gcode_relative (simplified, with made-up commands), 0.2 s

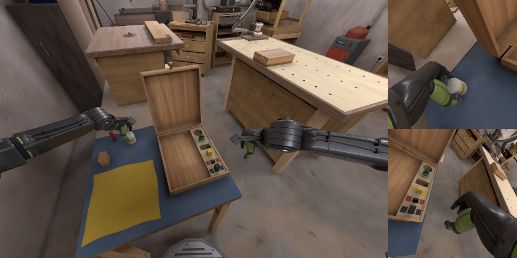R 424 -200 134, -1 -1 -100, 100 0 -1, 20, tips 15 22 124, 15 72 126, 6 43 74, -10 40 66, -22 40 59. L 595 314 48, -1 1 -100, -100 -2 1, 30, tips 15 -14 125, 15 -76 125, 6 -43 74, -10 -40 66, -21 -40 60. Base. Camera 104 -1 579, 70 -1 -71, -2 -100 0

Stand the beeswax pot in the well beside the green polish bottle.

T1 G91 G1 X0.0 Y0.0 Z0.0 A0.0 B0.0 C0.0 S19.6
T2 G91 G1 X0.0 Y0.0 Z0.0 A0.0 B0.0 C0.0 S24.6
T2 M100 (thumb) -0.1 -3.5 0.0
T2 M100 (index) 0.0 2.9 0.0
